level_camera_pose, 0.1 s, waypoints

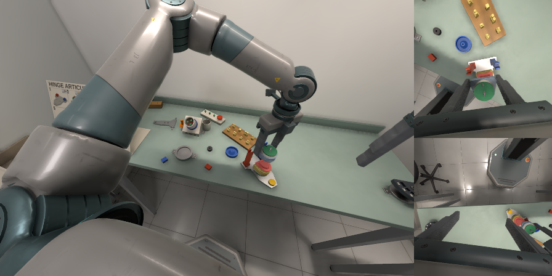R 418 264 148, 0 100 0, -90 0 43, 128. L 225 421 335, 0 100 1, 92 0 38, 71. Base. Head 25 47. Camera 562, 0 73 68, 100 0 0
R605566287500600500410500543128 L556605334500600501592500538071 B500500500 E500500

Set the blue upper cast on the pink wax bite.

R604566287 L559613332500600501590499543061 B500501500 E498500
